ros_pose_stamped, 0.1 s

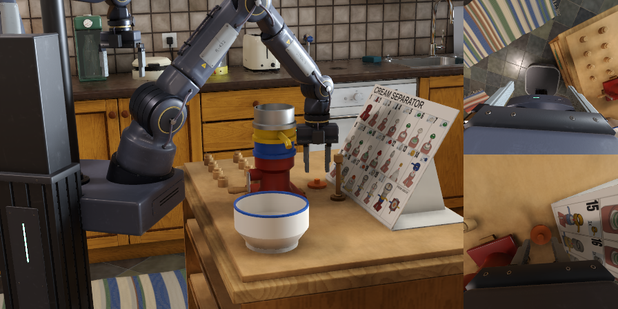R 359 -529 851, 0 0 -100, 26 -97 0, 44. L 374 50 1107, 0 0 -100, 0 -100 0, 110. Base. Camera -1249 -820 1328, 92 31 -26, 31 -95 -4
right_pose: {position: {x: 0.3589, y: -0.5294, z: 0.8510}, orientation: {x: 0.991, y: 0.131, z: -0.001, w: 0.001}}
right_gripper: {position: 0.0439}
left_pose: {position: {x: 0.3737, y: 0.0499, z: 1.1070}, orientation: {x: -1.000, y: 0.000, z: 0.001, w: 0.001}}
left_gripper: {position: 0.1100}
base: {forward: 0.0000, left: 0.0000, turn_left: 0.000}

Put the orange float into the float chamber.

right_pose: {position: {x: 0.3593, y: -0.5292, z: 0.8349}, orientation: {x: 0.991, y: 0.131, z: -0.001, w: 0.001}}
right_gripper: {position: 0.0319}
left_pose: {position: {x: 0.3737, y: 0.0499, z: 1.1070}, orientation: {x: -1.000, y: 0.000, z: 0.000, w: 0.001}}
base: {forward: -0.0001, left: -0.0001, turn_left: 0.000}
